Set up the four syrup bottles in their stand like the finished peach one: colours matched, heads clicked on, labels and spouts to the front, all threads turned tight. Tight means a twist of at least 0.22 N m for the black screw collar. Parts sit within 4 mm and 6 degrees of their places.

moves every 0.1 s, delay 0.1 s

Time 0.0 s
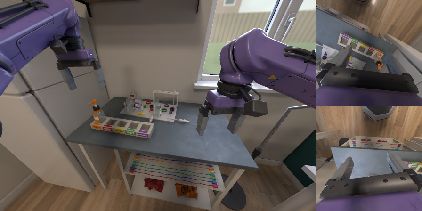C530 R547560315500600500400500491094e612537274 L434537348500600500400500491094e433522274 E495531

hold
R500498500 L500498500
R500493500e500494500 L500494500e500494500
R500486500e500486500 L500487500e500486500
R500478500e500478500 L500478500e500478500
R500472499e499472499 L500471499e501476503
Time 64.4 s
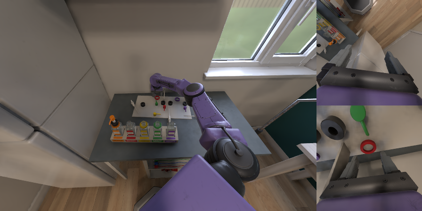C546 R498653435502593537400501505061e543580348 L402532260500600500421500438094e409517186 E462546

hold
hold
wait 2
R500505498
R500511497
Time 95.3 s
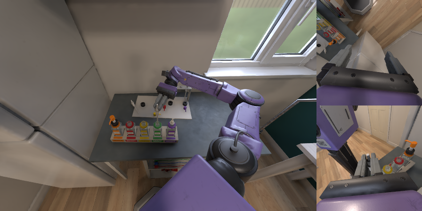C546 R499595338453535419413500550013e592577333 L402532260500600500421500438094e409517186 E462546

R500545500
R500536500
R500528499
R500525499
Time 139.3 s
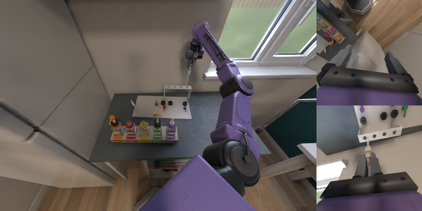C546 R550582420501598522400500503013e582564339 L402532260500600500421500438094e409517186 E462546

R441495434e514503492
R440499433
R439501433
R439501433499499500500
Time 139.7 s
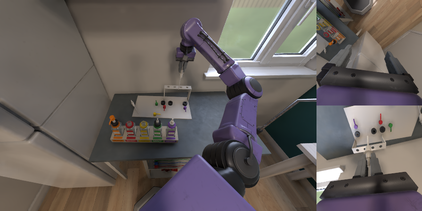C546 R531580400501598522400500503013e585565337 L402533260500600500421500438094e409517186 E462546

R439501433
R439501433e484489507
R439502433498499501500
R439502433
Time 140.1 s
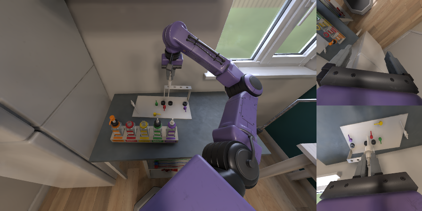C546 R512579378501597522400501502013e581561339 L402533260500600500421500438094e409517186 E462546

R440503433
R440505432499499500500e461478510
R443510436e458482510
R449517443e459489510
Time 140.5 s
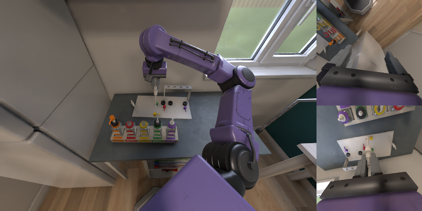C546 R493580357501598522400500501013e570553342 L402532260500600500421500438094e409517186 E462546

R461521457
R476522472
R488519485
R496514493
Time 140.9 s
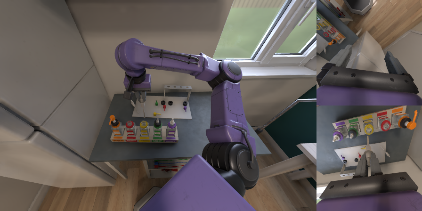C546 R481586344501598522400501500013e561552344 L402532260500600500421500438094e409517186 E462546

R499509497
hold
hold
hold
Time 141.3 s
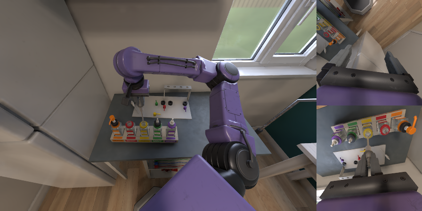C546 R480588343500598521400500500013e561553344 L402532260500600500421500438094e409517186 E462546

hold
hold
R499509501
R499519501
R499537501e501520505
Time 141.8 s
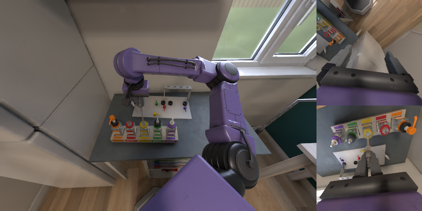C546 R480591343500598521400500501013e561554344 L402532260500600500421500438094e409517186 E462546

R500551501e502527506
R500557500e502530506
R500555500e503528505
R500545500e501522503
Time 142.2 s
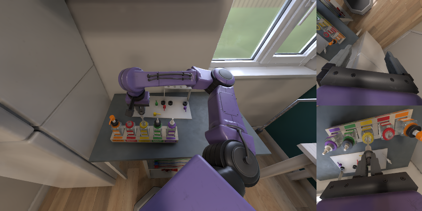C546 R480608343501598521400501501013e562563346 L402532260500600500421500438094e409517186 E462546

R500536499e501518502
R500528500e500514501
R500524500e500513501
R500523500
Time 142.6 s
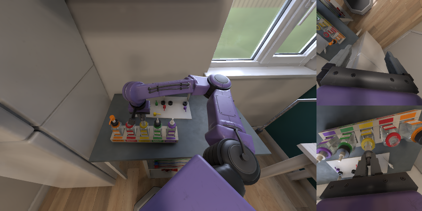C545 R480617343500598521400500501013e562568347 L402532260500600500421500438094e409517186 E462546

R500525500
R500525501
R500524501
R500518500
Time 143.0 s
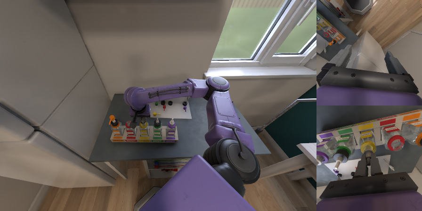C545 R480623343500598521400500500013e562571347 L402532260500600500421500438094e409517186 E462546

hold
R500507500499500499500
R500502501
R500501500
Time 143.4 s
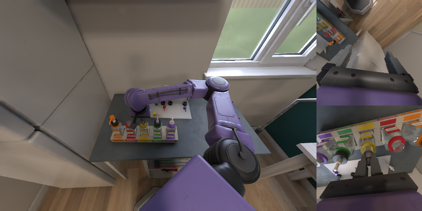C545 R480623343500598522400500500013e562570347 L402532260500600500421500438094e409517186 E462546

R500500500
hold
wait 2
R500500500500500500512
hold
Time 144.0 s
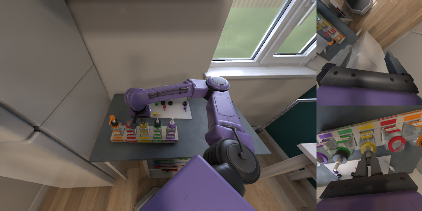C546 R480623343500598521400500500024e562570347 L402532260500600500421500438094e409517186 E462546

hold
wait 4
R501485502e500496499
R504470506e504491498 Le498501500
R514458521501499500500e517489495
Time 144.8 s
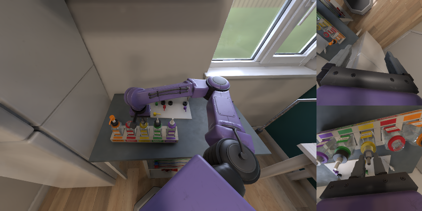C546 R480619343500598521400500500025e563569347 L402532260500600500421500438094e409517186 E462546

R525458538502498500500e527492492
R536477556504497500500e538501488
R543499567504497500500e541512486
R545521571505497500500e542518484
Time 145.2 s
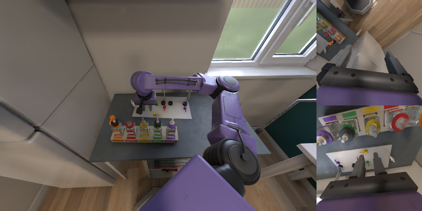C545 R488610356499597524400500498025e570567345 L402533260500600500421500438094e409517186 E462546

R546532571505497500530e537520484
R545537570505497500500
R545538569505497500500
R545539569506496500500
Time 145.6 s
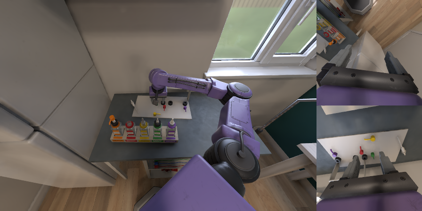C546 R504621382498596529400500494055e584574339 L402532260500600500421500438094e409517186 E462546

R545541569506496500500
R544543568506496500500
R542546566505497500500
R536547558505498500500
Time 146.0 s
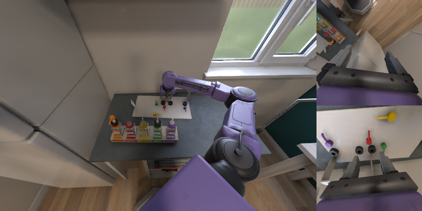C546 R518635404497594533400500490055e587577336 L402532260500600500421500438094e409517186 E462546

R530547547504498500500
R519540532e493512503
R511530518
R504519508
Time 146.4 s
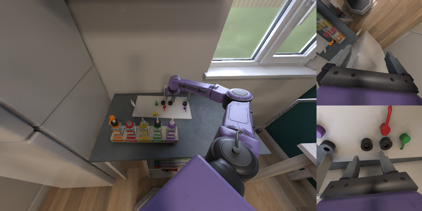C546 R526648417496593536401500489055e585580337 L402532260500600500421500438094e409517186 E462546

R500511502
R499506500
R499503499501500500500
hold
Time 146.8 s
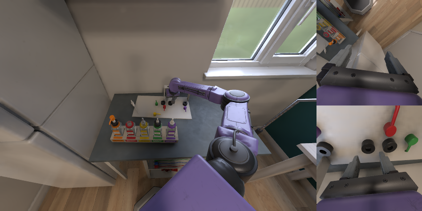C546 R526651417496593537401500489055e585581338 L402532260500600500421500438094e409517186 E462546

R500500500
hold
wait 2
R500509499
R499517498
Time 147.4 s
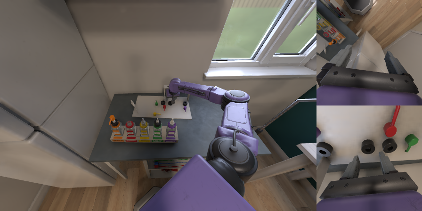C546 R526651417496593537401500489055e585581338 L402532260500600500421500438094e409517186 E462546

R499521497
R499518498
R500513499
R500509500
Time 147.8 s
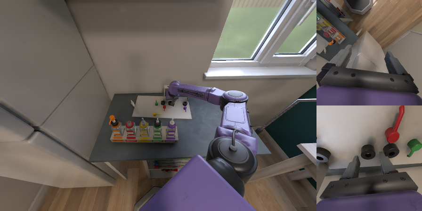C546 R526657417496593537401500489055e584582338 L402532260500600500421500438094e409517186 E462546

hold
R500502500
hold
hold
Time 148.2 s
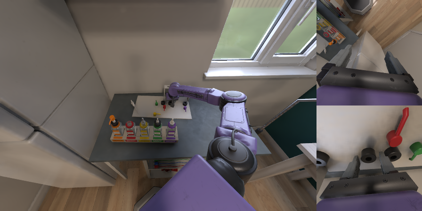C546 R526659417496593537401500488055e584583338 L402532260500600500421500438094e409517186 E462546

hold
R500499500500500500478
hold
hold
hold
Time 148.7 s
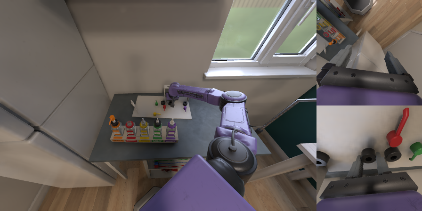C546 R526659417496593537401500488038e584582338 L402532260500600500421500438094e409517186 E462546

R500493498500498500495
R500481494499495499500
R498466482496485497500
R497453464493471493500
R495447448490457491500
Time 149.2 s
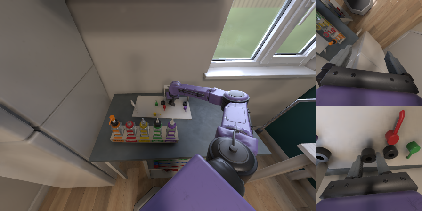C546 R526652414494593535402502480038e588580336 L402532260500600500421500438094e409517186 E462546

R494448437489447490500
R494451432488442491500
R493455430488440493500
R494458429489439496500
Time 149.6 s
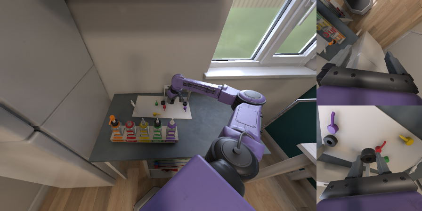C546 R524636394489597520429506430038e596576330 L402532260500600500421500438094e409517186 E462546

R493459429490439499500
R493459429491439502500
R493458429492439505500
R494460429493439509500
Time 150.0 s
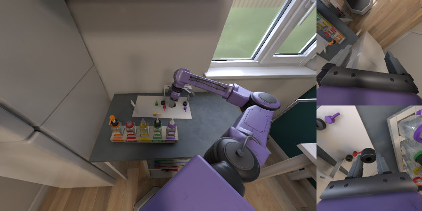C546 R522622372483599500489498401038e601574324 L402532260500600500421500438094e409517186 E462546

R494462429494439512500
R494469433495442513500
R495478440496449514500e509498488
R496491453497460512500e507498490
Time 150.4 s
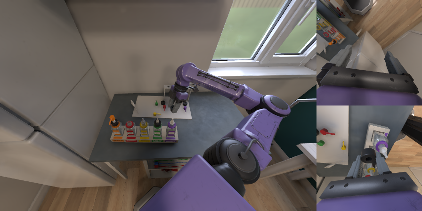C546 R520610349478596481553496415038e605575320 L402532260500600500421500438094e409517186 E462546

R497502468497474509500e506498491 Le498500499
R498508482498485505500
R499509492
hold
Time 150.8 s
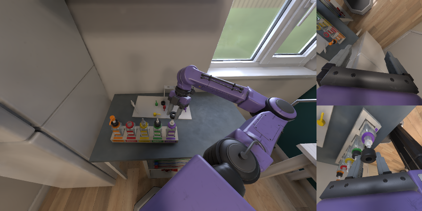C546 R519611339476593471576500435038e607575318 L402533260500600500421500438094e408518186 E462546

hold
R500501500
hold
hold
hold
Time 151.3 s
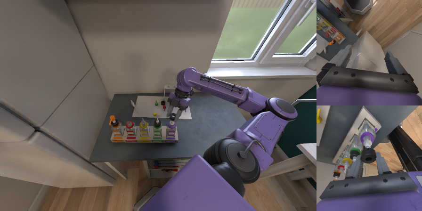C546 R519612339476593471577500436038e607575317 L402533260500600500421500438094e408517186 E462546

R500508499
R499515498
R499521498
R500521499
R500520500
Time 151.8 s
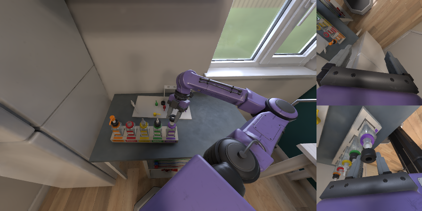C546 R519617338476593471577500436038e607575317 L402533260500600500421500438094e408517186 E462546

R501519500
R500517500
R500515500
R500510500
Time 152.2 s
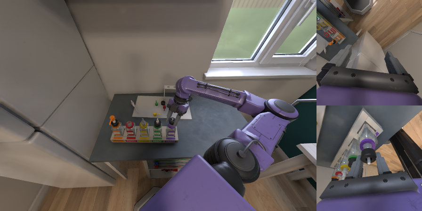C546 R519623338476593471577500436038e607575317 L402533260500600500421500438094e408517186 E462546

hold
R500502500
hold
hold
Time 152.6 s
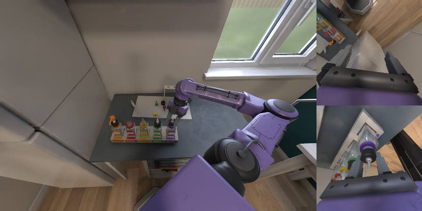C545 R519625338476593471577500436038e608575317 L402533260500600500421500438094e408517186 E462546

hold
R500501500500500500510
R500501500500500500509
hold
hold
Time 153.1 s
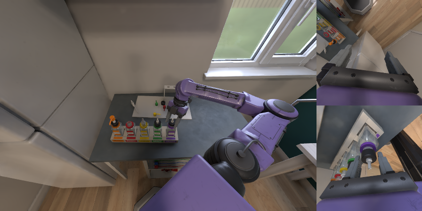C546 R519625338476593471577500436047e607575316 L402533260500600500421500438094e408517186 E462546

R500499500502495501500
R501499501507484502500
R501500501512470504500
R502500502517455505500
R502500502520444506500
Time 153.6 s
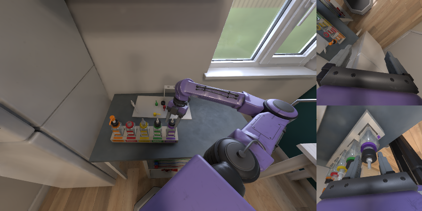C546 R519625338479594474588507453047e607576317 L402533260500600500421500438094e408517186 E462546

R502500502521438505500
R502501503520435503500
R502502503519434501500
R502502503517434499500
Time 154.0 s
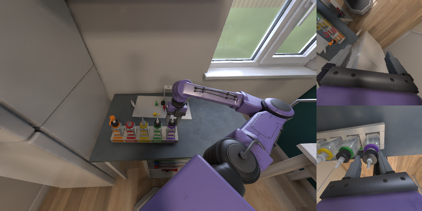C546 R520625339488598485596515522047e605576320 L402533260500600500421500438094e408517186 E462546

R502502503515435497500
R502501502512442496500
R502501502509453496500
R501501501506467497500
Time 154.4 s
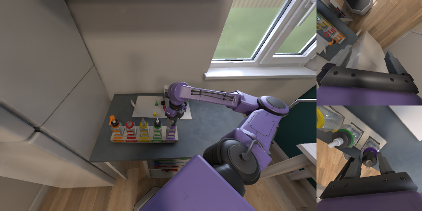C546 R521626340496600495564506576047e604576322 L402533260500600500421500438094e408517186 E462546

hold
R500500500501492499500
hold
hold
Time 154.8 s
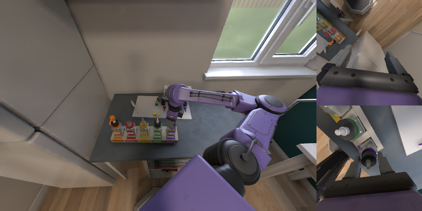C546 R521626340500600500539500592047e603576323 L402533260500600500421500438094e408517186 E462546

hold
hold
R501500499500501500487
hold
hold
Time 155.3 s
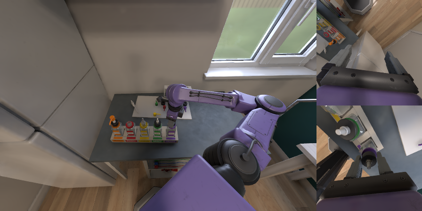C546 R521626340500600500539500592038e603576322 L402533260500600500421500438094e408517186 E462546

R501500500500500500500
R500500500500503500495
R500500500500519500500
R500501500500538500500
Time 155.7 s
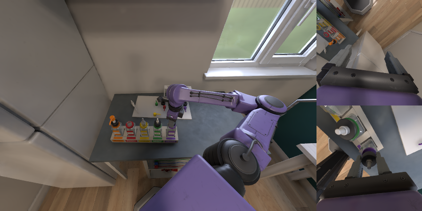C546 R521626340500600500544500590038e603576322 L402533260500600500421500438094e408517186 E462546

R500501500500557500500
R500501500500568500500
R500501500500573500500
R501501500500575500500
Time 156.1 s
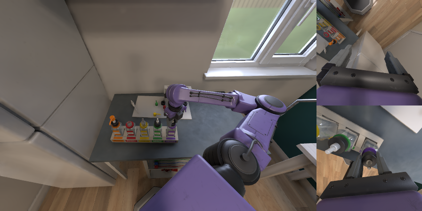C546 R521626340500600500591500541038e603576323 L402533260500600500421500438094e408517186 E462546

R501501500500576500500
R501501500500577500500
R500501500500577500500
R500501500500577500500
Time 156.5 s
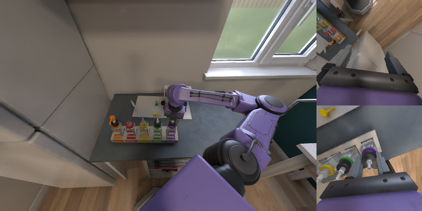C546 R521626340500600500595500468038e603576322 L402533260500600500421500438094e408517186 E462546

R500501500500576500500
R500501500500576500500
R501501500500576500500
R501501500500577500500
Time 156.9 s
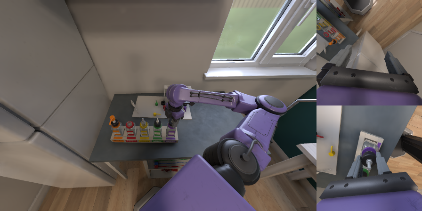C546 R521626340500600500528500404038e603576322 L402533260500600500421500438094e408517186 E462546

R501501500500577500500
R500501500500577499500
R500501500500576499500
R500501500500576499500
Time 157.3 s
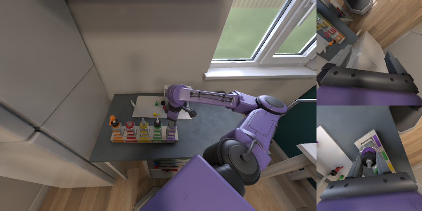C546 R521626340500600500445500416038e603576322 L402533260500600500421500438094e408517186 E462546

R501501500500576500500
R501501500500577500500
R501501500500577500500
R501501500500576500500
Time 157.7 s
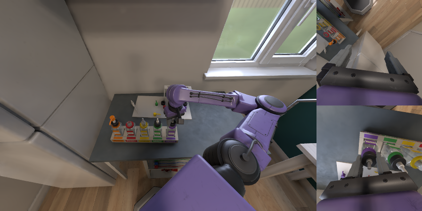C546 R521627340500600500401500487038e603576322 L402533260500600500421500438094e408517186 E462546

R501501500500572500500
R501501500500564500500
R501500500500544500500
R501500500500524500500
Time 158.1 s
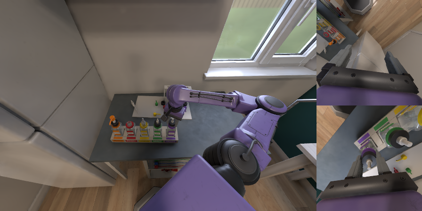C546 R521627340500600500417499556038e603576322 L402533260500600500421500438094e408517186 E462546

hold
hold
hold
hold
R500500500500500499510
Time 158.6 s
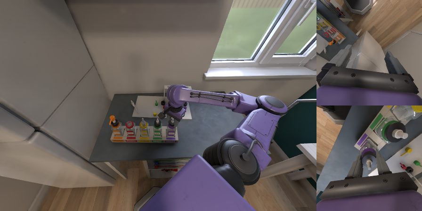C546 R521627340499600500422499563038e604576322 L402533260500600500421500438094e408517186 E462546

R500500500500500499509
hold
hold
R500500500500490500500
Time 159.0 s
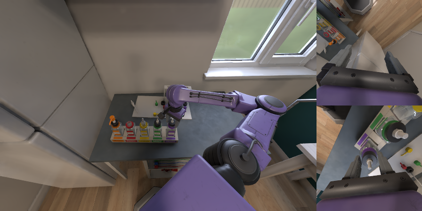C546 R521627340500600500422500563047e603576322 L402533260500600500421500438094e408517186 E462546

R500500500500472500500
R500500500500452500500
R500500500500437500500
R500500500500429500500
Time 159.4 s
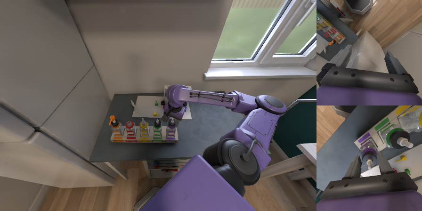C546 R521627340500600500403500525047e603576322 L402533260500600500421500438094e408517186 E462546

R500500500500426500500
R500500500500425500500
R500500499500424499500
R500500500500424500500
